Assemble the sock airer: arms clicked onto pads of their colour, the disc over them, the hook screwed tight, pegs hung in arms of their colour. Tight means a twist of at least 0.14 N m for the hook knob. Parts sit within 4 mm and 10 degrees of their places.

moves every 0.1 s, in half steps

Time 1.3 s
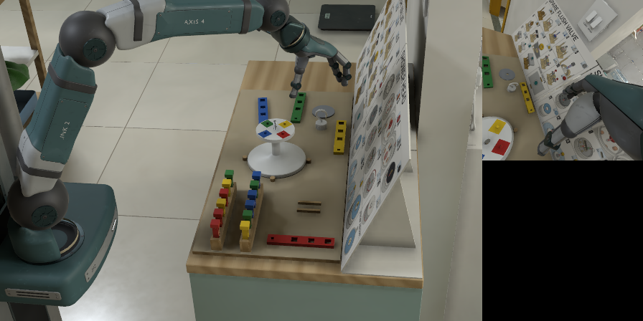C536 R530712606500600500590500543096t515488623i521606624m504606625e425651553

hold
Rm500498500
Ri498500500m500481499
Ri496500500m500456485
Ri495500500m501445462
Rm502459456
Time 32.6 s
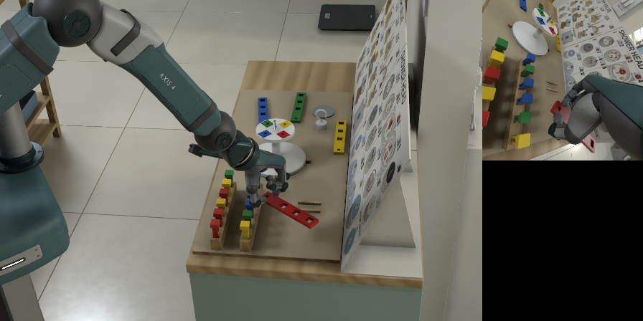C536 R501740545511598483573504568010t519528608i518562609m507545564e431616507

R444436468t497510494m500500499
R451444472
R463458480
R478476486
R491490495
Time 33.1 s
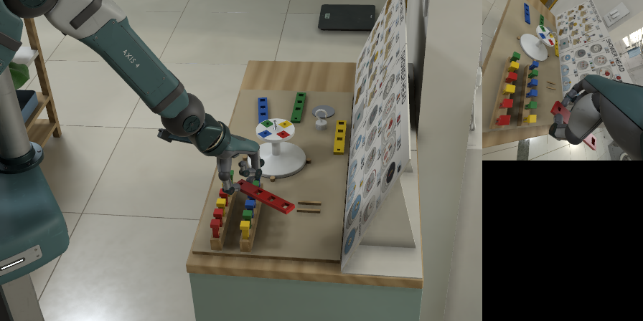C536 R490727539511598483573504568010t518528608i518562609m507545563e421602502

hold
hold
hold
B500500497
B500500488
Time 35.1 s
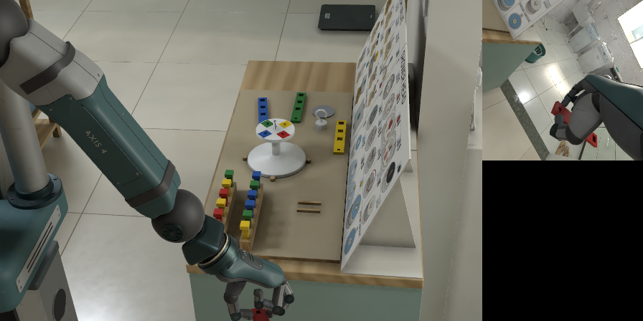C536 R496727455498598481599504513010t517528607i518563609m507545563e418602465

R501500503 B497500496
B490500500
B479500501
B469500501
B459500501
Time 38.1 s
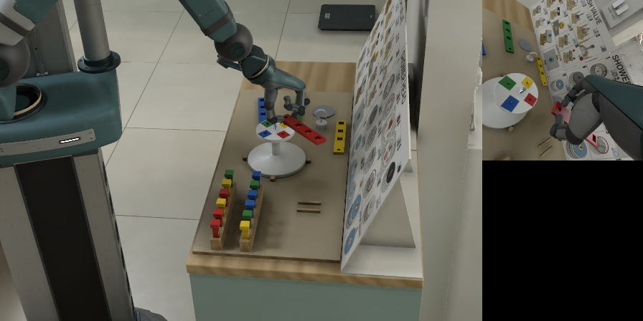C536 R513727599505598481588504548010t517528607i518563609m507545563e437602578

B500500573
B500500568
B500500559
B500500549
B500500537
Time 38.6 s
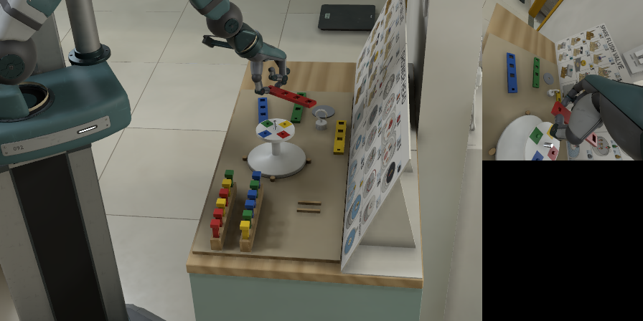C536 R506727629509598483575504566010t517528607i518563609m507545563e436602592

R501498498 B500500524
B500500510
R499500497
R499500497
hold
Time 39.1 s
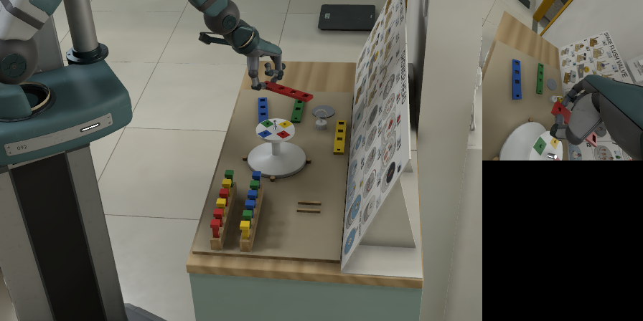C536 R504727632510598483573504568010t517528607i518563609m507545563e435602595

hold
R505504477500506500500
R512510449501512498500
R522516418501518498500
R528522397501522498500
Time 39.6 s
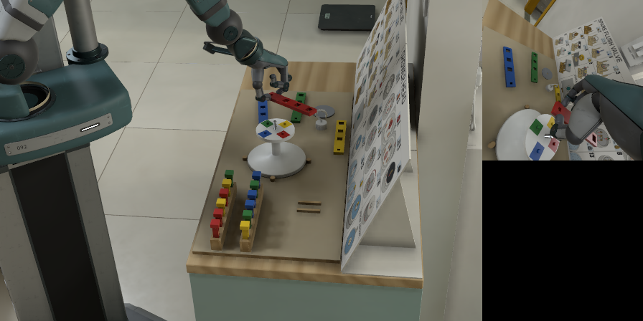C536 R508729620509598483580503560010t517528607i518563609m507545563e437602591

R528528397501522498500
R524534411501520498500
R515540446500512500500
R506540478
R501526494
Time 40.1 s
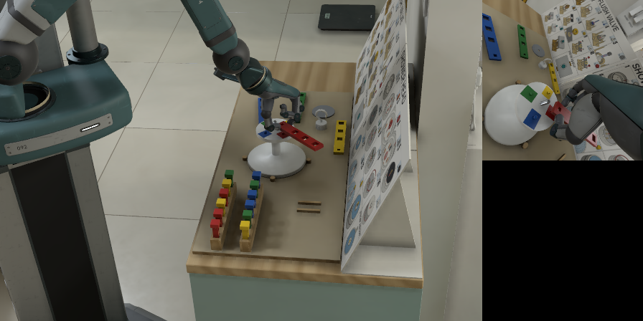C536 R512739605507598483586503551010t517528607i518563609m507545563e445607585

hold
R500498496
hold
hold
R500500500
R500504500
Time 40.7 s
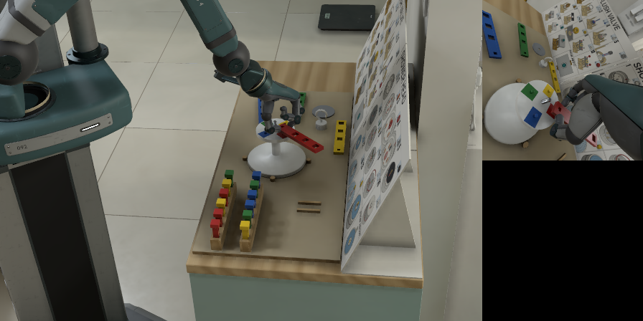C536 R512739605508598482586503551010t517528607i518563609m507545563e445608585

R500510500
R499512502
R499512502
R500508500
hold
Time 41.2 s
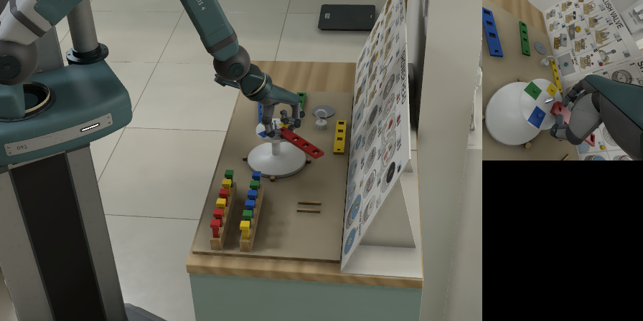C536 R512742605507598482586503551010t516528607i518563609m507545563e447610585

hold
R500500500i504483489
hold
R500502500
R500504500
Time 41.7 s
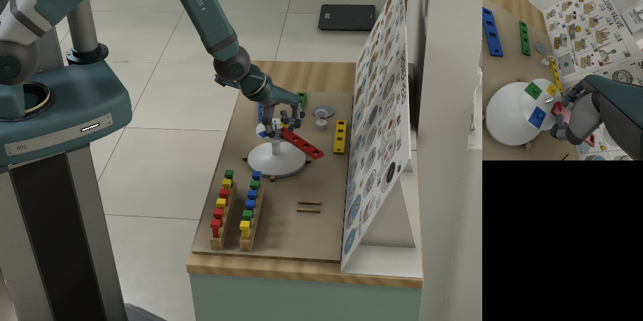C536 R512742605507598482586503551010t516528607i517563609m507545563e447610585

R500506500
R500506500
R500506500
R500508500
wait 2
R499504502
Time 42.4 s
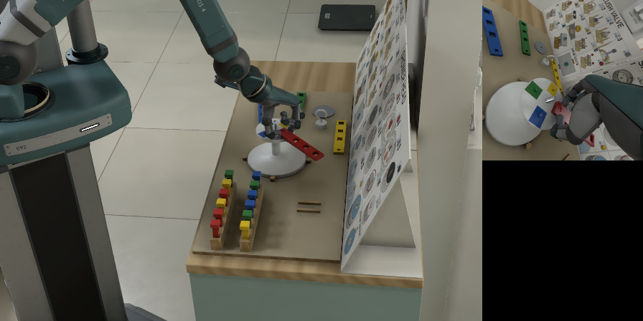C536 R512743605508598483586502551010t516528607i518563609m507545563e447611586

R499502502
R499498502
R500496500
R500496500
hold
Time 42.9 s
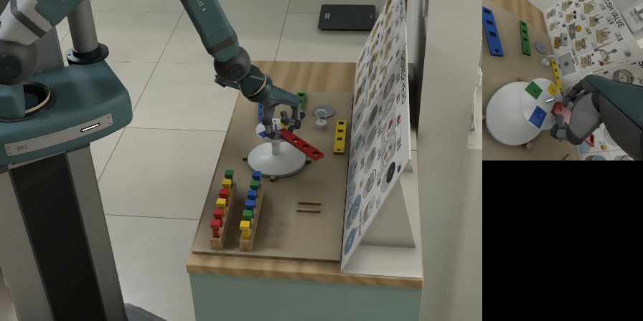C536 R512743605507598482586503551010t516528607i518562609m507545563e447611585

hold
R500496500t500505498i502491495
Rt499500500i500499500
Rt500498500i500502500
Rt499495500i499505500
Rt500491500i499512499m500499503
Rt501495500i499509499m500499506
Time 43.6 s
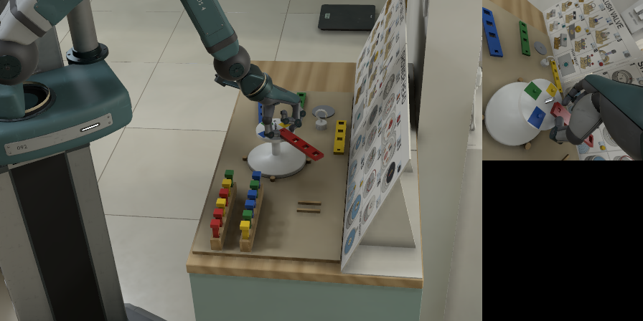C536 R512742605508598482586502551018t515523607i517568609m507544563e447610585

Rt501498499i499505499m500500507
Ri500500499m500500506
Rm500500506
hold
R498490499
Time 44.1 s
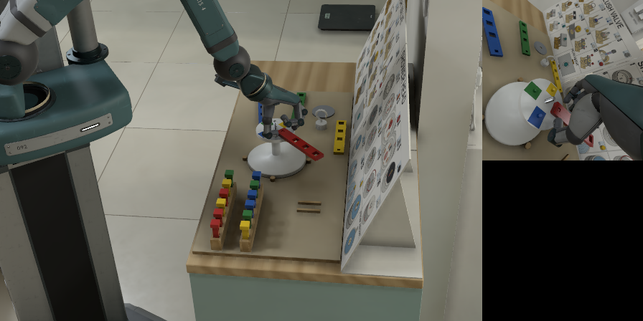C536 R512742605508598482586502551022t516521606i517572608m507543573e447610585

R498472499
R499464506503502499500
R496468518506504501500
R487484544513510506500
R479498576524516507500
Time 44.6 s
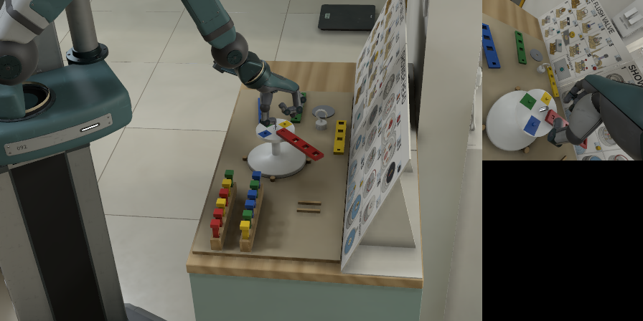C536 R511735609505599487588501547022t516521606i517572608m507544574e443606586

R473512605530522509500
R468520621535526512500
R465530626537528516500
R466536625536528517500
R471554604528522515500
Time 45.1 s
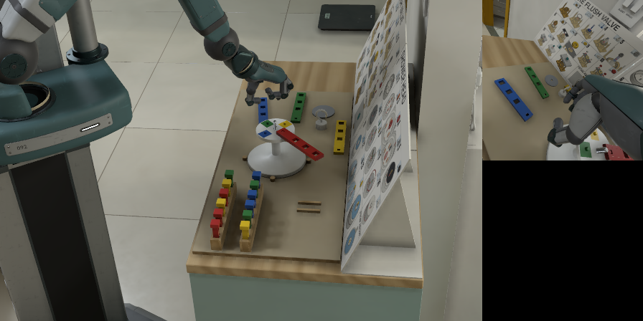C536 R502741641494598518597502526022t516521606i517572608m507544574e443612600

R481574570520514510500
R489580538511508505500
R493568515
R495546504
R497520501
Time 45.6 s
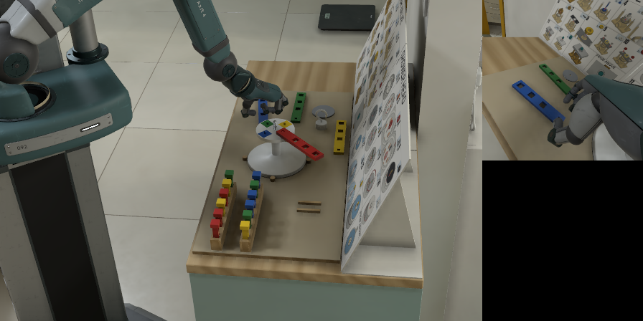C536 R499759651490596527598504519022t516521606i517572608m507544574e448627609

hold
hold
R501516498500502500500
R502532497
R501534498
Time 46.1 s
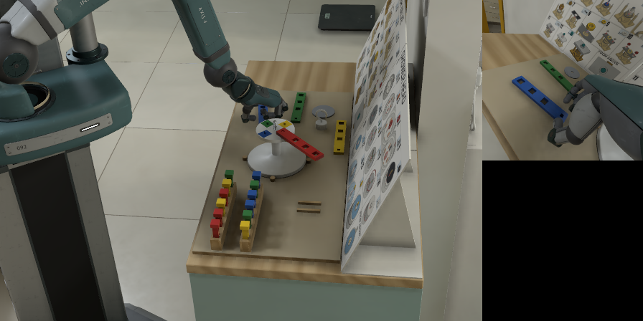C536 R500763651491596527598504519022t516521606i517572608m507544574e449630610

R499526497501500498500
R498514499
hold
hold
Rt501505500i500496501
hold
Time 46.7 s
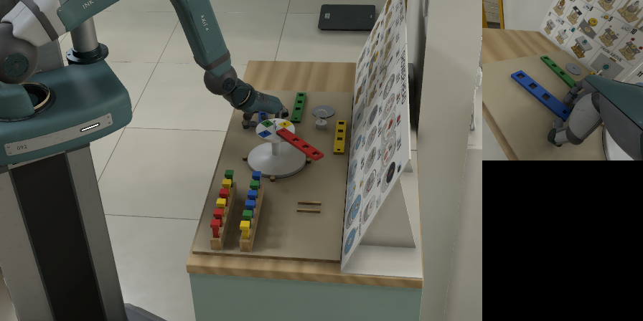C536 R500766651491596528598503519021t516522606i517571607m507544574e450633610

Ri500495500
Ri501495500
Rt500502500i500495500
Rt500497500i501495500
Ri501495500
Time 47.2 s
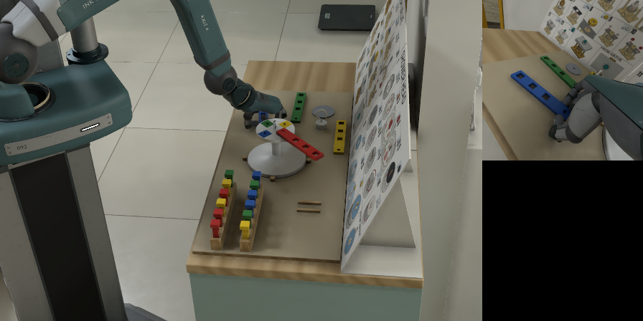C536 R500766651491596528598503519013t517526607i518565608m507544574e450633610

Rt500501499i500498499
Rt501509497i501494497m500500498
Rt501514496i502490495m500500497
Rt501514495i502488494m500500497
Rt501509497i501492496m500500497
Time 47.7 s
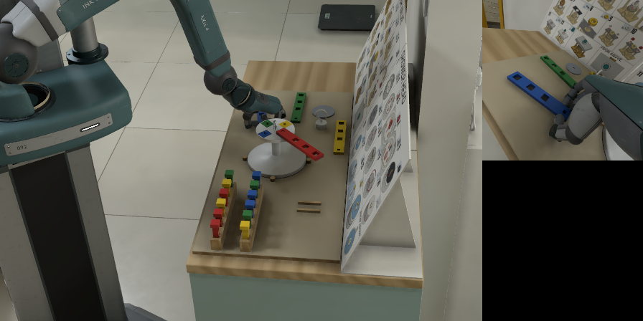C536 R499766651491596528598504519011t517528606i518563607m507544571e450633610

Rt501506497i501493496m500500497
Rt501507497i502491496m500500497
Rt501509496i502489495m500500497
Rt501510496i502488494m500500497
R500500500t501511495i502487493m500500497
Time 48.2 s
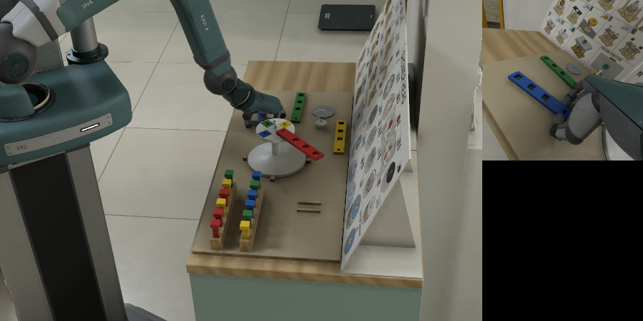C536 R499766651491596528598504519010t517529607i518564608m507544567e450633610

R500498500m500500497
R500492500t501509495i502488494
R500488500t501505497i502492496m500501498
R500482500t501503498i501494497
R500476500
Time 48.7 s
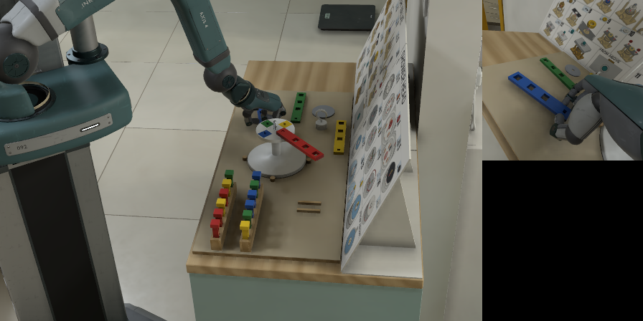C536 R500764651491596528598504519010t517529607i518564608m507545563e449631610

R500466500
R500454500
R500448500
R498448499
R500456500
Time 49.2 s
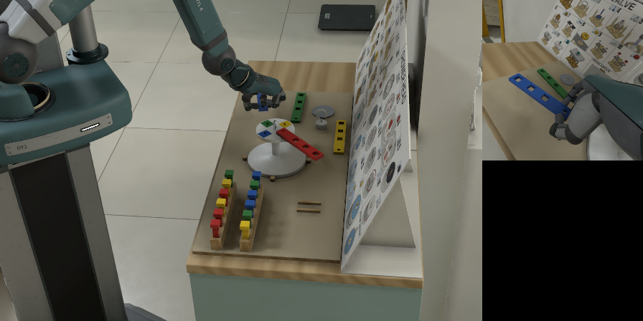C536 R500752650492596528598503518010t518529606i518564608m507545563e445622607

R499470502
R499482502
hold
hold
hold
hold
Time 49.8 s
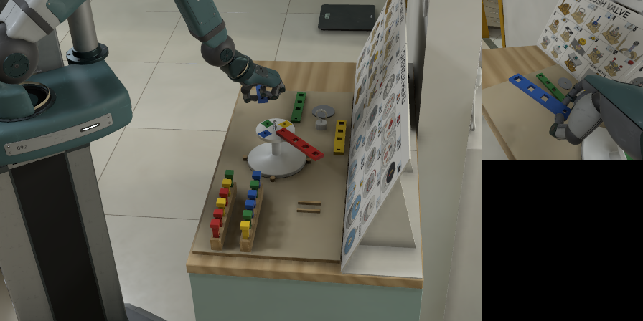C536 R500747651491596528598504519010t518529606i518564608m507545563e444618606

hold
hold
R499498502
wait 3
R498484499
R498466499
R500448500
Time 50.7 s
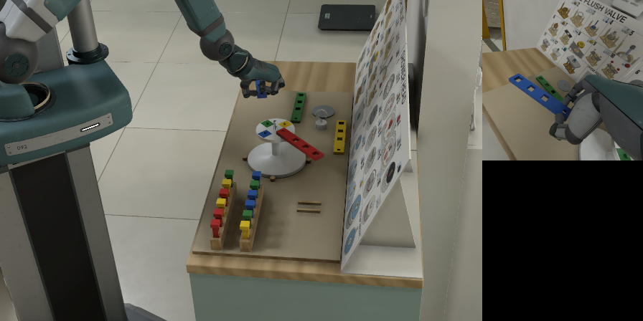C536 R499743651491596528598504519010t518529606i518564608m507545563e442615605

R500440500
R500448500t499502498
R500460500
R500478500
hold
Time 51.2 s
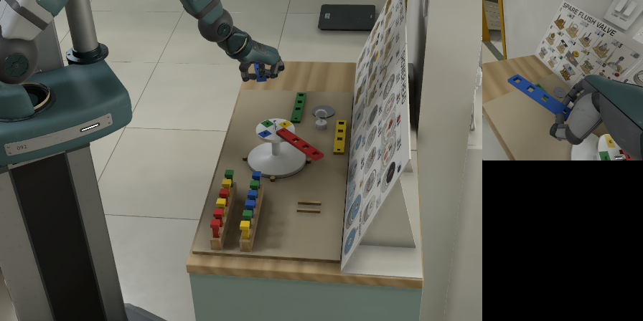C536 R499732651491596528598504519011t517529606i518564608m507545563e437607602

R499500502
hold
hold
hold
B500500497
B500500488
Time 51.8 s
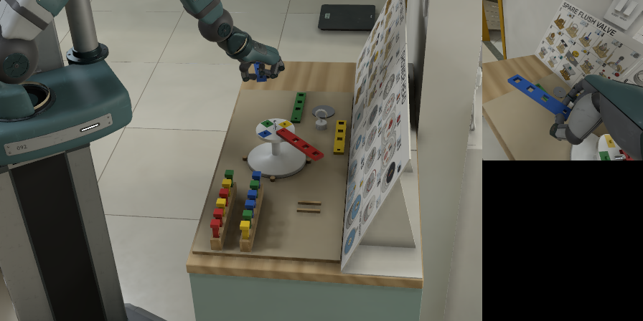C536 R500732650491596528598504518011t517529606i518564608m507545563e437607602

B500500475
R501498498 B500500461
R502498497 B500500448
B500500438
B500500431
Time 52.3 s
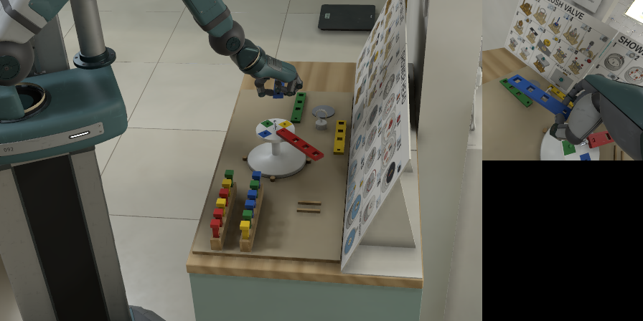C536 R510732627496596529600504500010t517529606i518564608m507545563e440607592

R498500499 B500500427
B500500423
B500500423
B500500426
B500500431
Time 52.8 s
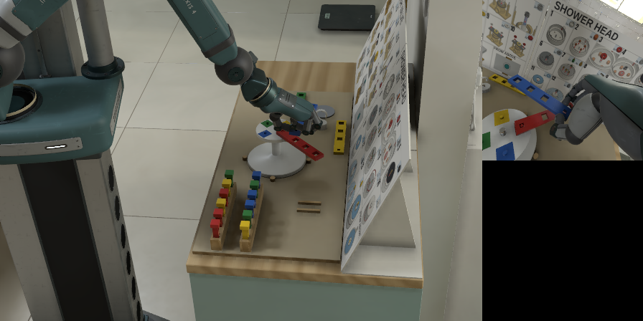C536 R518732588505596529596504473010t517529606i518564608m507545563e440607574

B500500439
B500500449
B500500460
B500500473
R499500502 B500500486
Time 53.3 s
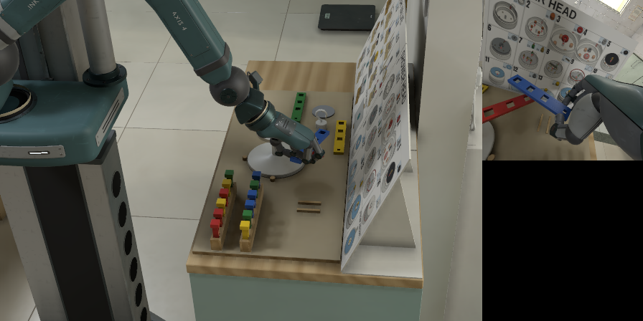C536 R517732566509596528591504458010t517529606i518564608m507545563e438607563

R501500503 B497500497
B489500501
B478500501
B468500500
B459500500
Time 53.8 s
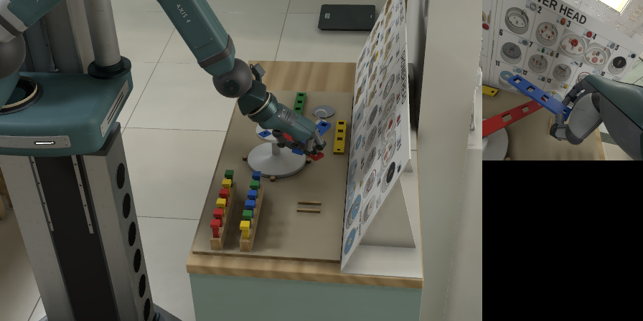C536 R519732577509596528591504458011t517529606i518564608m507545563e439607571

B451500500
B444500500
B439500500
B434500500
B431500500
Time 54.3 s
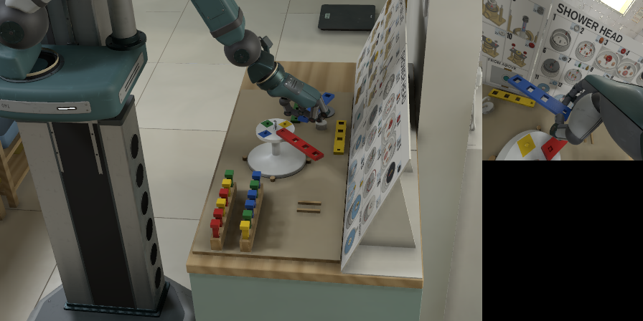C536 R524732608509596528591504458011t517529606i518564608m507545563e444607601

B430500500
Rt499502499i502493496 B431500500
B434500500
B438500499
B442500499
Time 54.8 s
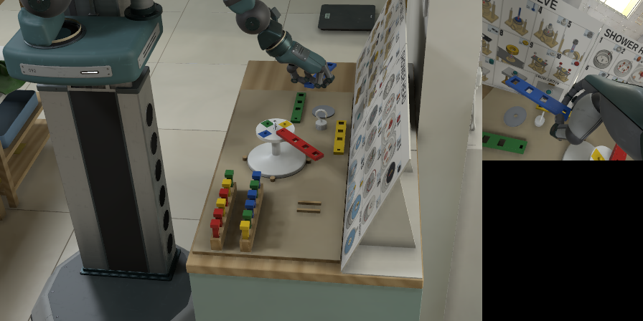C536 R530732643509596528591504458010t517529607i519564607m507545563e450607636

B449500500
B457500500
B466500500
B476500500
B486500500
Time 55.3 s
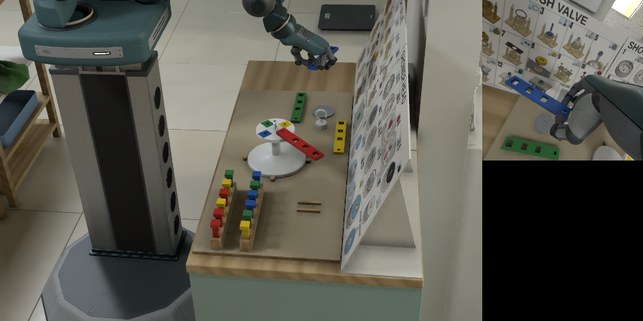C536 R533732662509596528591504458010t517529607i519564607m507545563e453607657

hold
hold
hold
hold
hold
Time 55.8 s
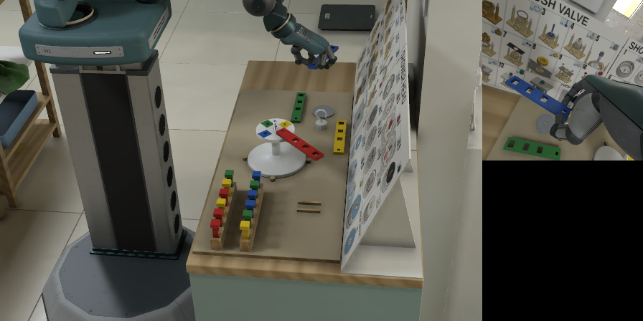C536 R533732662509596528591504458010t517529607i519564607m507545563e453607659

hold
hold
R495498490490488508500
R486498477479472520500
R479500461467454531500
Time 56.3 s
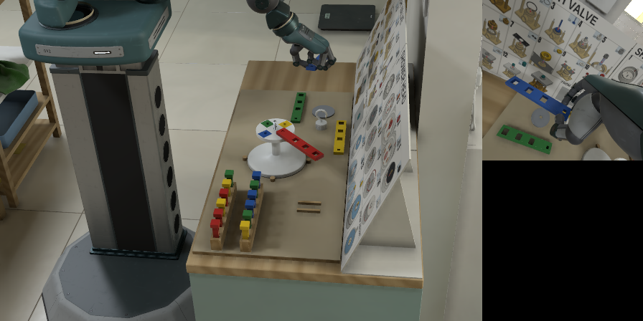C536 R530732658497598518595509470010t517529607i519564607m507545563e453607658

R472500450462436540500
R467500442463422545500t500504498i500492496
R466500437468414548500t501506497i501491495
R464500436475412548500t501507497i502490495
R464500436485408547500t500509496i502488494
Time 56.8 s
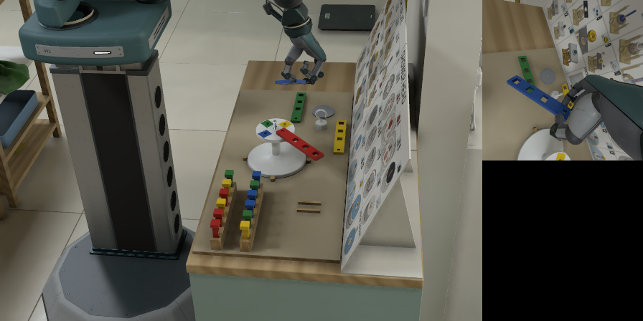C536 R520732641462588471582547533010t517529607i519563607m507545563e455610653

R463502438494406548500t500510495i502487493
R461502437502408546500t501511495
R461502437513408543500
R460502438522410541500
R460502438532412540500
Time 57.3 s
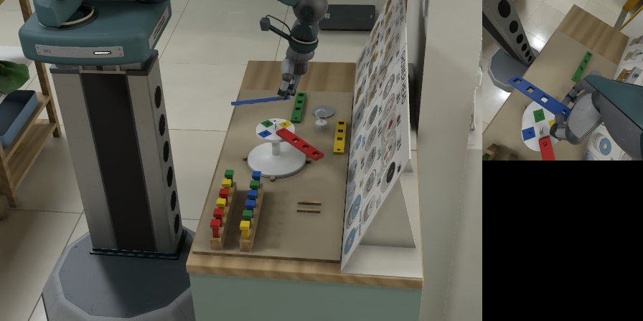C536 R510732623467578446507559580010t517529607i518563607m507545563e460620645

R459502440541416537500
R459502440548420532500
R462504444555428529500
R468508452552442522500
R475518464544456515500
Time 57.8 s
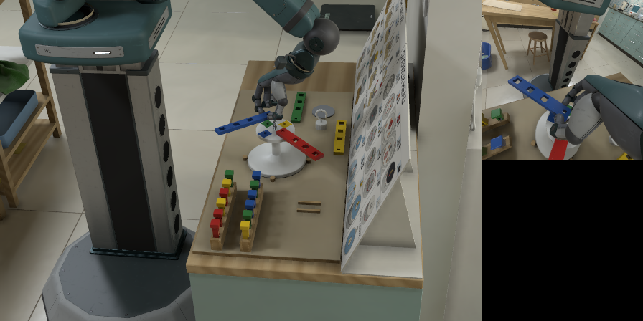C536 R501734608477591466442515580010t517529607i518563607m507545563e463633633

R485530482528476508500
R496538495511490505500
R501528503t500507496i502490495
Rt499503497i501494497
R499500502
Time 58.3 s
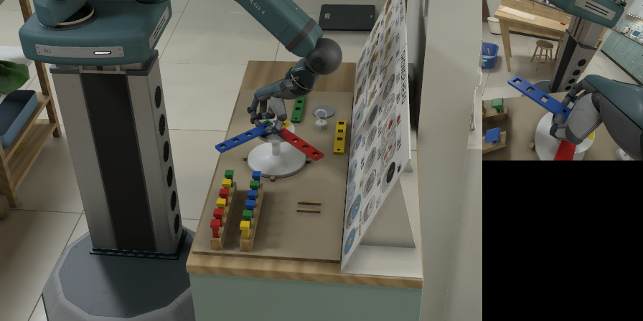C536 R499740607476593473436506576010t517529607i518564607m507545563e465641630

hold
hold
R499504502503494495500
R496508502505490491500
R497510501
